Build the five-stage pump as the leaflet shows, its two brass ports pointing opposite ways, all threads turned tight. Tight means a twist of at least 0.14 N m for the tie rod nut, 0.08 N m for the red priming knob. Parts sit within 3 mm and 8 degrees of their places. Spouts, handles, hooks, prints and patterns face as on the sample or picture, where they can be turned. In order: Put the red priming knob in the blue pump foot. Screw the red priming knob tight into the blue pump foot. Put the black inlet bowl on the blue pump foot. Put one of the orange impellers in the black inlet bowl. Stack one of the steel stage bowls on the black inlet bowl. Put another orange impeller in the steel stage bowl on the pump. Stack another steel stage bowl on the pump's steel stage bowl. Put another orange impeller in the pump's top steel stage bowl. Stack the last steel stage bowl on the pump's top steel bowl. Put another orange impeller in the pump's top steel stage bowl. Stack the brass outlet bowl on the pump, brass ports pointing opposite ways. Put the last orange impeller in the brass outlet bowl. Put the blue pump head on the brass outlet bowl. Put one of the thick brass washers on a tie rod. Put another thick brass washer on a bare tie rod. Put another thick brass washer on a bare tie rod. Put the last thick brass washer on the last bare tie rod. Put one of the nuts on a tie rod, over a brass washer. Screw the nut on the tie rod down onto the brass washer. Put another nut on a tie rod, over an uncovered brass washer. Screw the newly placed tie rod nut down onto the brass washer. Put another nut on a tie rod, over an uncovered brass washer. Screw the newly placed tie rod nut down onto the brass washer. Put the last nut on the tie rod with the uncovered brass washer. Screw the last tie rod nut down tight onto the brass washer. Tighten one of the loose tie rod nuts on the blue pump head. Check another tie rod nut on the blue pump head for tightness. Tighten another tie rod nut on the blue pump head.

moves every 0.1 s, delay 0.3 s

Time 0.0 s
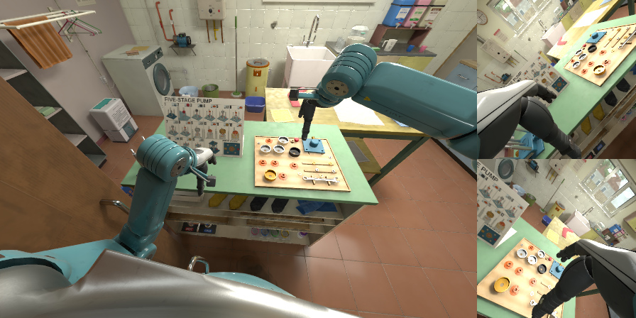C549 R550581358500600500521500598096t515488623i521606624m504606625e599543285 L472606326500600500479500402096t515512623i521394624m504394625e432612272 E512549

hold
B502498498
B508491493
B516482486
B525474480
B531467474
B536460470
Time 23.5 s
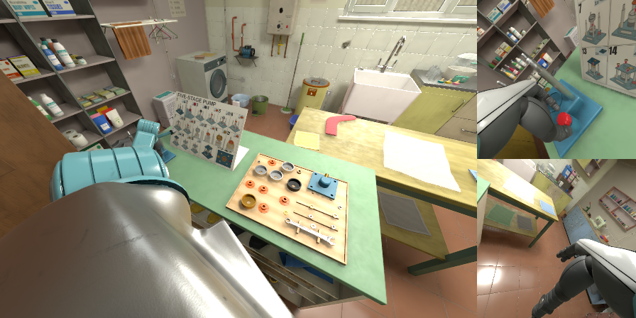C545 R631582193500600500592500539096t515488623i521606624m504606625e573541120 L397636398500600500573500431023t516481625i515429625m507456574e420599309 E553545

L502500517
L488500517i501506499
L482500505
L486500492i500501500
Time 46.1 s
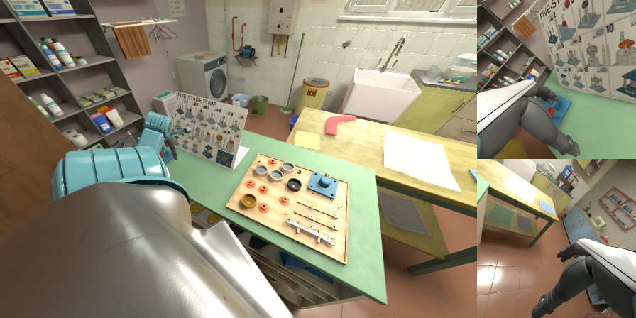C545 R631582192500600500592500539096t515488623i521606624m504606625e573541120 L424622387500600500554500416085t515505624i524406626m507404625e421603301 E553545

L553503489t500501500i500501500m500500499
L553503489t500491500i500506500m500505500
L553503489t501479499i500509500m500509499
L554503489499501500500t500499499i500501499m500503500
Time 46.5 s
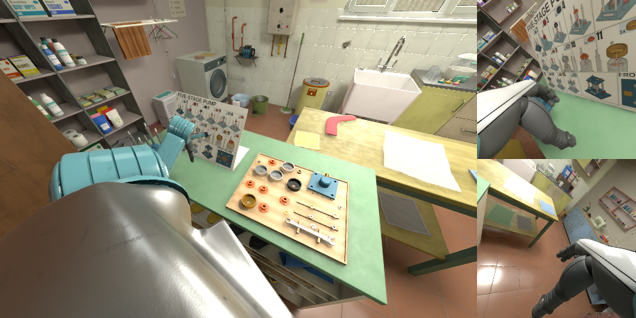C545 R631581192500600500592500539096t515488623i521606624m504606625e573541120 L444623383500600500553500415072t515497625i523410626m507409626e427606302 E553545

L554503489t500499500i500502500m500503500
L553503488500501499500t499511500i500496500m500497501
L553503488m500498500e530504509
L553503489
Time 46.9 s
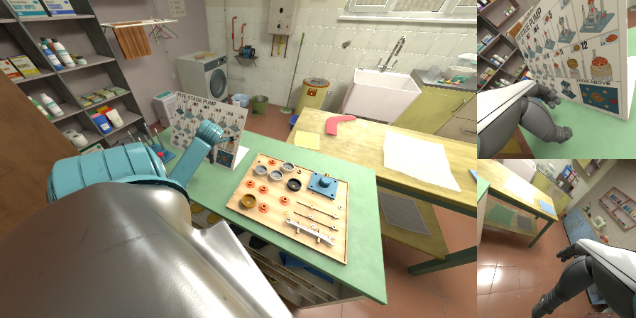C545 R631582192500600500592500539096t515488623i521606624m504606625e573541120 L467624378499600500553500415056t516486625i523415625m507415625e437609306 E553545

L553503489500501500500
L554504489e545504499
L554504489e550503493
L554503488e548500493
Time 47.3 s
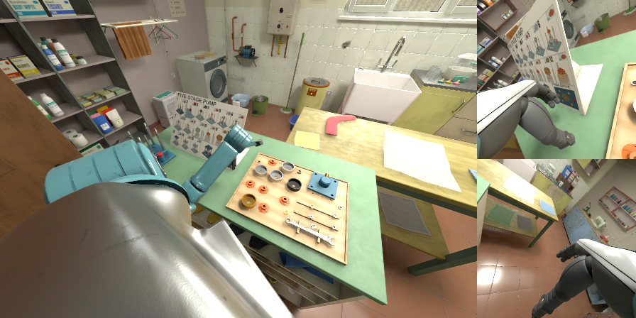C545 R631581192500600499592500539096t515488623i521606624m504606625e573541120 L489626373500600500552500415066t515494625i523413626m507412625e451611310 E553545

L553503488
L553503489500501500500
L553503489
L553503489500501499500
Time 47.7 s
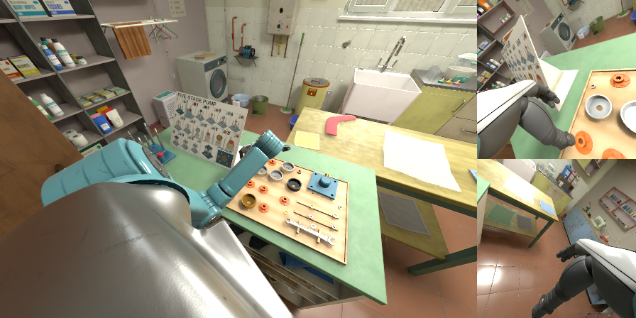C545 R631582193500600500592500539096t515488623i521606624m504606625e573541120 L512627369500600500552500414067t515494625i523413626m507412625e470612309 E553545

L553503488
L553503488
L552505489500501500500e536481498
L549507490e530478506
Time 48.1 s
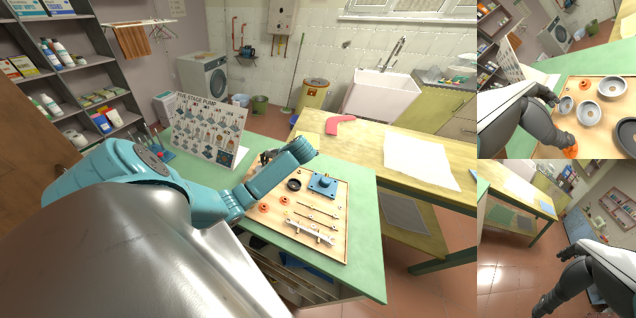C545 R631581192500600499592500539096t515488623i521606624m504606625e573541120 L535628364500600500551500414067t515494625i523413626m507412625e487608308 E553545

L536512492500501499500e518483510
L518518496e506492506
L505517499
L501508500
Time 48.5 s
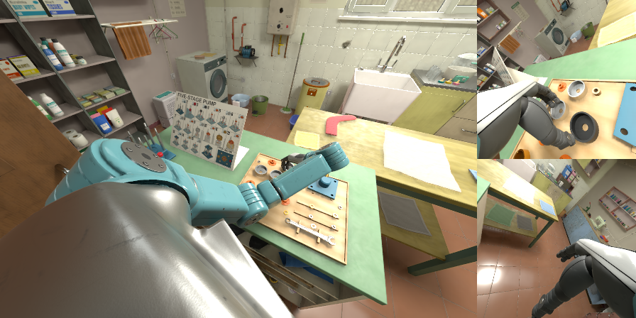C545 R631582193500600500592500539096t515488623i521606624m504606625e573541120 L556631359499600500550501413067t515494625i523413626m507412625e503600307 E553545

hold
hold
hold
hold
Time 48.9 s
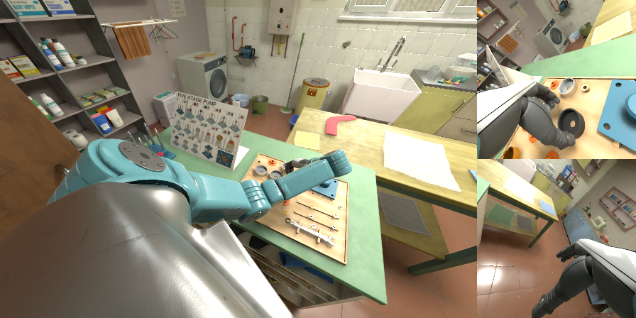C545 R631582193500600500592500539096t515488623i521606624m504606625e573541120 L559636359500600500550500413067t515494625i523413626m507412625e505598309 E553545

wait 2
Le497498510
Le494496518
Le493494521
Le494492520
Le495491519
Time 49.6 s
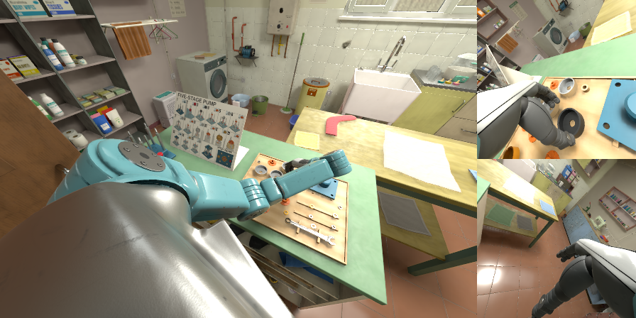C545 R631582193500600500592500539096t515488623i521606624m504606625e573541120 L559636359500600500550500413067t515494625i523413626m507412625e504598310 E553545

hold
hold
hold
L500510499
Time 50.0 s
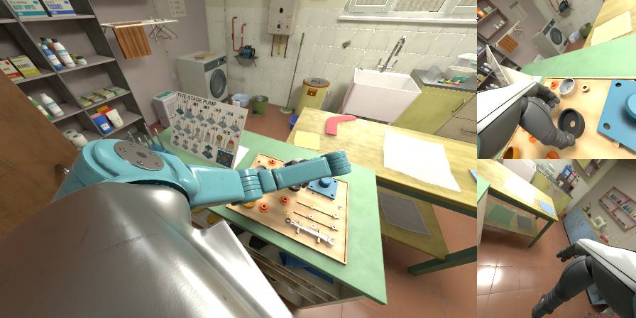C545 R631582193500600500592500539096t515488623i521606624m504606625e573541120 L559636359500600501550501413067t515494625i523413626m507412625e501595318 E553545

L500519499499500500500
L500521499
L500516500
L500510499
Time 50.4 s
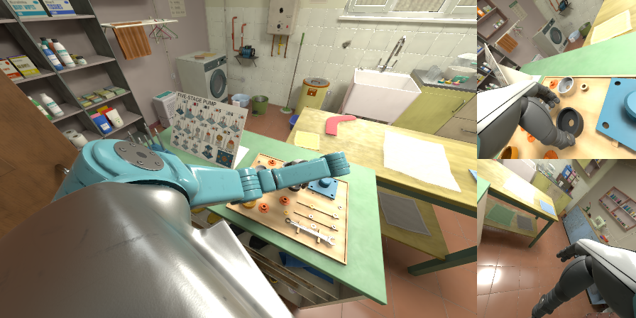C545 R631582192500600500592500539096t515488623i521606624m504606625e573541120 L559639358500600500550500413067t515494625i523413626m507412625e501595319 E553545

hold
hold
hold
hold
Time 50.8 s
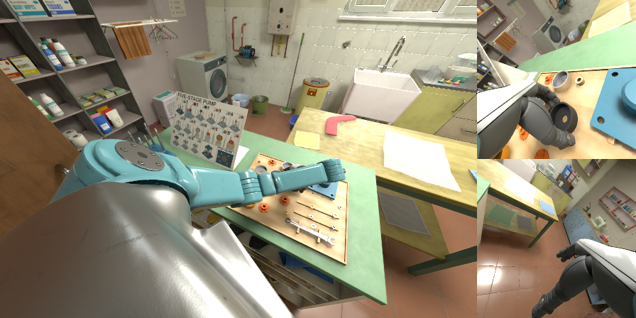C545 R631582192500600500592500539096t515488623i521606624m504606625e573541120 L559645358500600499550499413067t515494625i523413626m507412625e501596317 E553545

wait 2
Lt500498499i500504499m500505500
hold
Lt500497500i500504500m500505500
Lt500495500i500505500m500505500
Lt500494500i500506500m500505500
Lm500505500
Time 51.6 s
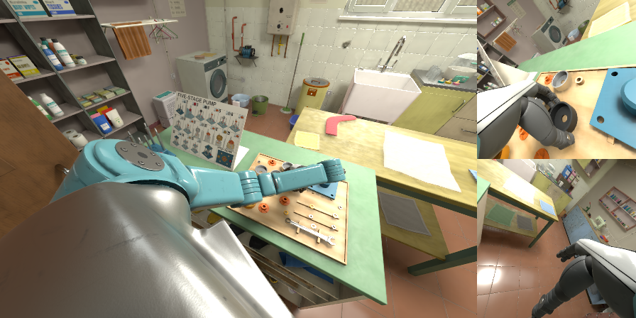C545 R631582193500600500592500539096t515488623i521606624m504606625e573541120 L559645358500600499550499413061t515493624i523416625m507416625e501596317 E553545

Lt500499500i501500500m500501500
Lt501494500i500502500m500502500
Lt501488499i500504500m500504499
Lt501485499i499506500m500506499
Lt501487499
Lt501486499i499509500m500508499
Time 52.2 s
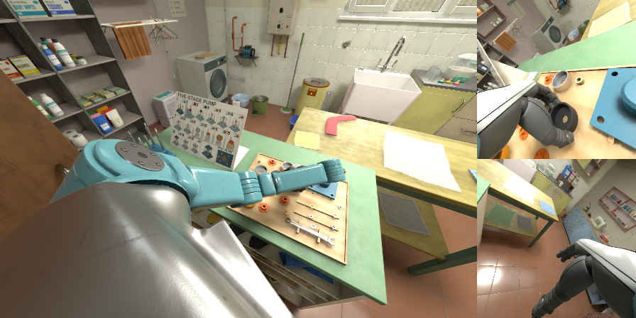C545 R631582192500600500592500539096t515488623i521606624m504606625e573541120 L559645358500600499550499413056t515490624i524419625m507420625e501596317 E553545

Li499509499
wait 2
L500489500
L499477501
L495473502
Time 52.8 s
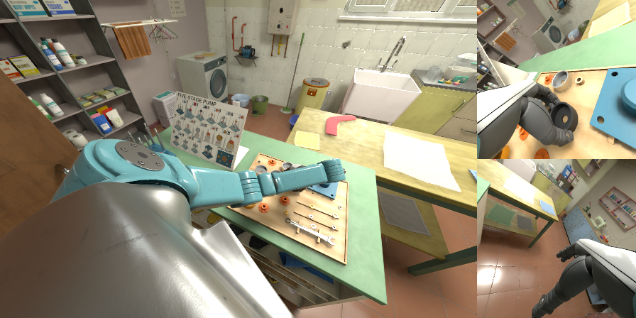C545 R631582192500600500592500539096t515488623i521606624m504606625e573541120 L559644358500600499550499413053t515489624i524421625m507421626e501596317 E553545

L491476503500499500500
L490476503e496503500
L486477504500499500500e502513479
L470483508500497500500e497522468
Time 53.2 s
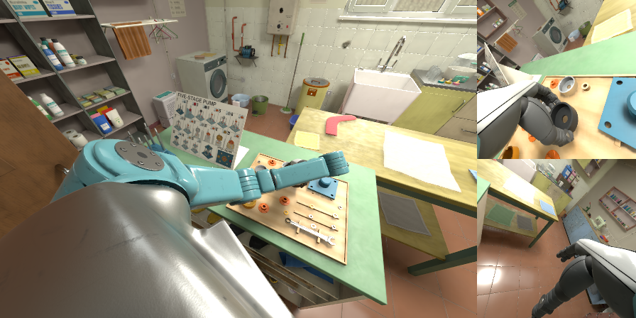C545 R631582193500600500592500539096t515488623i521606624m504606625e573541120 L558636359500600499550499413053t515489624i524421625m507421626e500596319 E553545

L453489513500495501500e488523471
L445491516500495501500e483520480
L445491516501495501500e481516486
L447491515501495501500e482513491
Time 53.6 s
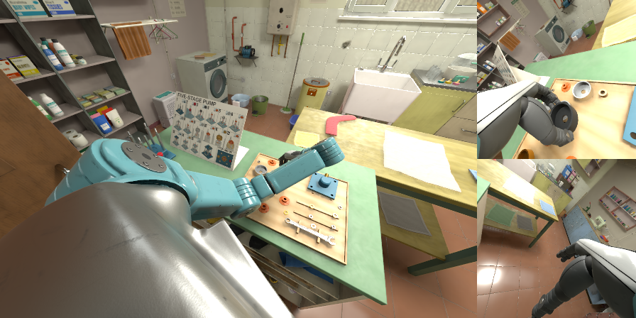C545 R631582193500600500592500539096t515488623i521606624m504606625e573541120 L548627361501600499553499415053t515489624i524421625m507421626e498600313 E553545

L447490515500495501500e482510495
L447490515500496501500e482508498
L447490515500496501500e481506501
L447490515500495501500e481505503
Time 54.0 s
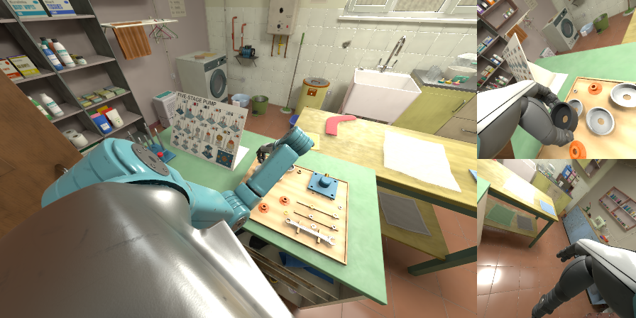C545 R631582192500600500592500539096t515488623i521606624m504606625e573541120 L525623368501600499559499419053t515489624i524421625m507421626e491608306 E553545

L447490515500495501500e481504505
L448490515500495501500e484503505
L448490515500495500500e483502508
L447490515500495500500
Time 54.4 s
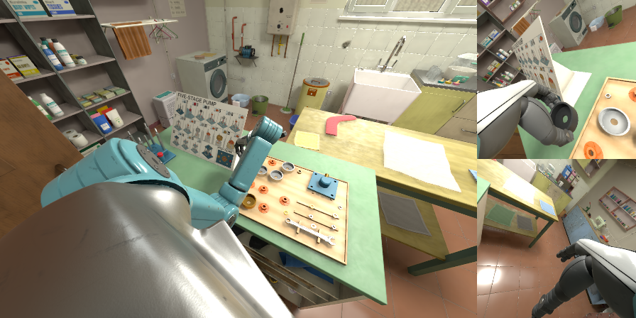C545 R631582192500600500592500539096t515488623i521606624m504606625e573541120 L503619374501600499564499423053t515489624i524421625m507421626e483611306 E553545

L447490515500495501500
L447490515501495501500
L448490515501496501500e492496510
L447490515500496500500t500485498i500507499e506494510
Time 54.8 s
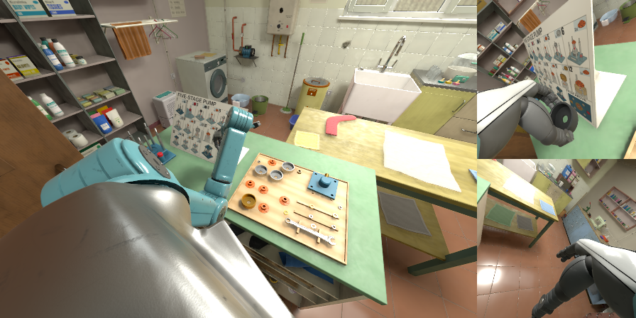C545 R631582192500600500592500539096t515488623i521606624m504606625e573541120 L480615380501600499569499428053t515489624i524421625m507421626e475611310 E553545

L448490515500495500500e512491514
L448490515500495501500e512488518
L448490515500495501500e508486521
L448491515500495501500e495486523
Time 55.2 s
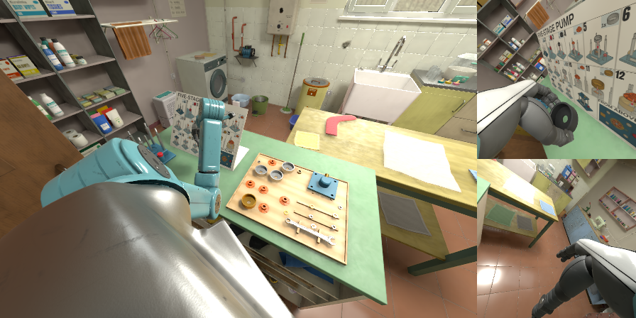C545 R631582192500600500592500539096t515488623i521606624m504606625e573541120 L457610387501600499574499432053t515489624i524421625m507421626e471609315 E553545

L447490515500495501500
L447490515500495501500
L447490515501495500500
L448490515501496500500
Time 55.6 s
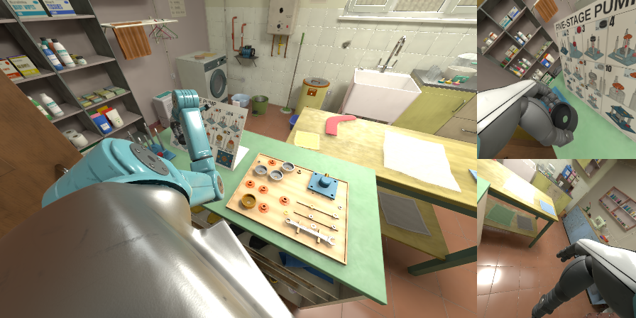C545 R631582192500600500592500539096t515488623i521606624m504606625e573541120 L435606393501600499578499438053t515489624i524421625m507421626e473604324 E553545

L447489515500496501500
L447490515500495501500
L448490515501495500500
L450490514501496500500
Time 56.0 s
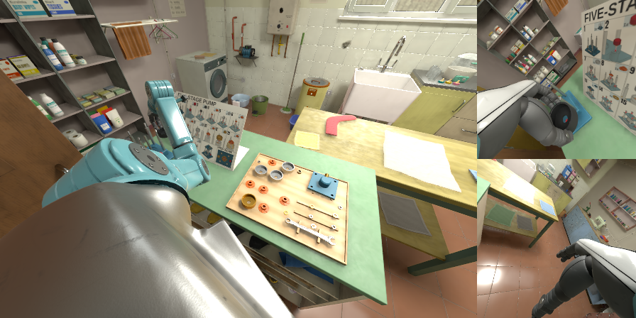C545 R631582192500600500592500539096t515488623i521606624m504606625e573541120 L413602399501600499582499443053t515489624i524421625m507421626e462597333 E553545

L456493512501496501500
L469502509
L483510505500498501500
L494509502
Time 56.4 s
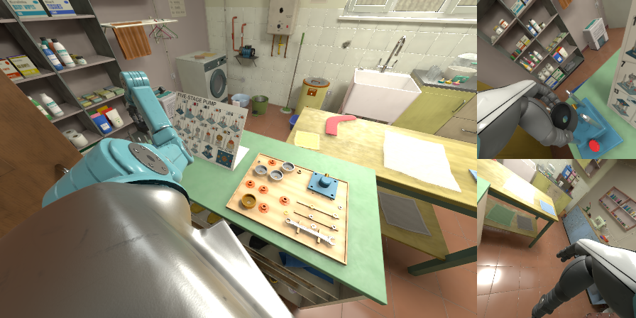C545 R631582192500600500592500539096t515488623i521606624m504606625e573541119 L391598405501600499586499449053t515489624i524421625m507421626e448586341 E553545

L498503501
hold
L500500500
hold
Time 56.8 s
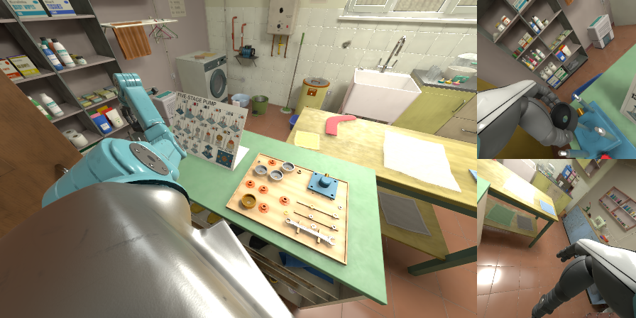C545 R631582192500600500592500539096t515488623i521606624m504606625e573541119 L384601407500600499587499451053t515489624i524421625m507421626e443583342 E553545

Lt502485499i499507499m500507498
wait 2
L501510500
L501519501
L500523501
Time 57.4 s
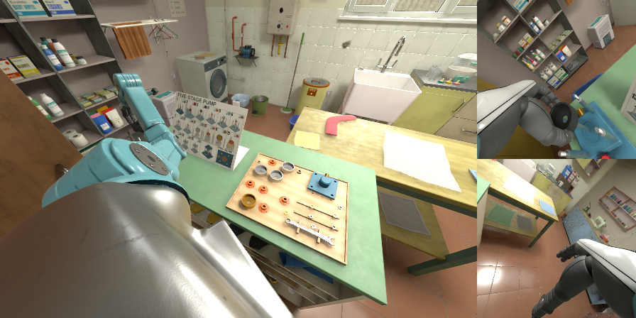C545 R631582192500600500592500539096t515488623i521606624m504606625e573541120 L384601407500600499587499451053t516489624i524421625m507421625e443583342 E553545

L500520500
L500518500500501501500
L500518500
L500524500500500500500
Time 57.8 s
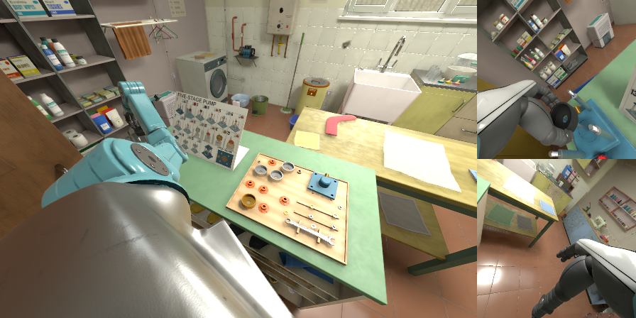C545 R631582192500600500592500539096t515488623i521606624m504606625e573541119 L384608408500600499587499451053t516489624i524421625m507421625e444585341 E553545

L500531500
L500535500
L500536499
L501531500
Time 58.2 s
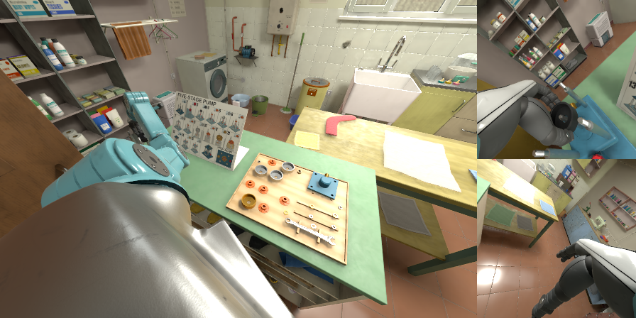C545 R631582192500600500592500539096t515488623i521606624m504606625e573541120 L384617408500600499587500450053t516489624i524421625m507421625e445588338 E553545

L500524500
L500517500
L500511499
L500505500
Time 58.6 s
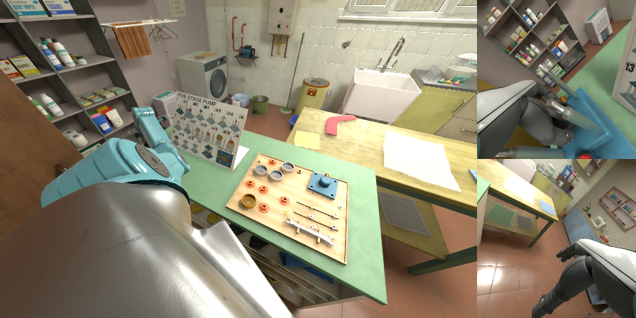C545 R631582192500600500592500539096t515488623i521606624m504606625e573541120 L384631408500600499587500451053t516489624i524421625m507421625e445592335 E553545

hold
hold
Lt500489499i499505500m500505499
Lt500496500i500502500m500502500
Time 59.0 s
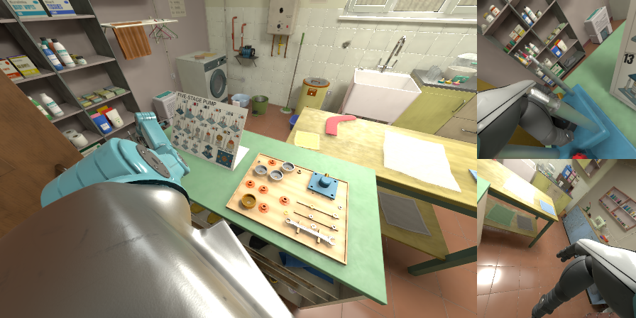C545 R631582192500600500592500539096t515488623i521606624m504606625e573541120 L384635408500600499587500451053t516489624i524421625m507421625e445593335 E553545

Lt500501500i500499500m500499500
Lt500501500i500499500m500499500
Lt500502500i500498500m500498500
Lt500502500i500498500m500498500
Lt500505500i500494500m500493500
Lt500504500
Lt500501500
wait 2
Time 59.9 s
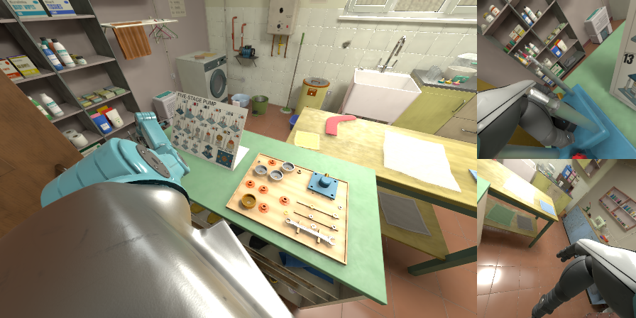C545 R631582192500600500592500539096t515488623i521606624m504606625e573541120 L384635408500600499587500450060t516493624i524417625m507417625e445593335 E553545

Lm499500500
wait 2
L500488500t500494500i500506500m500506500
L500474500t500488500i500512500m500511500
L500459500t500488500i500512500m500512500
L500450500t500489500i500512500m500512500
